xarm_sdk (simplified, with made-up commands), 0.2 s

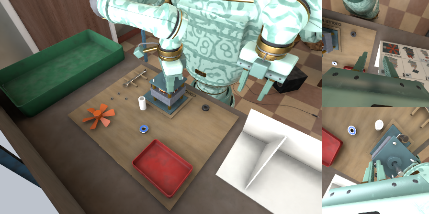R 432 39 952, 0 0 -100, -61 -79 0, 9. L 352 260 1010, 1 0 -100, -1 100 0, 46. Base. Camera 777 321 1375, -47 -44 -76, -66 75 -3
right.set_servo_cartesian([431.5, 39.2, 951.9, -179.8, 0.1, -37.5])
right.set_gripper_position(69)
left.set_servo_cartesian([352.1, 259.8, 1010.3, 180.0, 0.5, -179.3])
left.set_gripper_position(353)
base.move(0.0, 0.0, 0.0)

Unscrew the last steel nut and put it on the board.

right.set_servo_cartesian([432.2, 39.3, 951.3, -179.7, -0.2, -8.1])
right.set_gripper_position(0)
left.set_servo_cartesian([352.3, 259.9, 1010.1, 180.0, 0.5, -179.3])
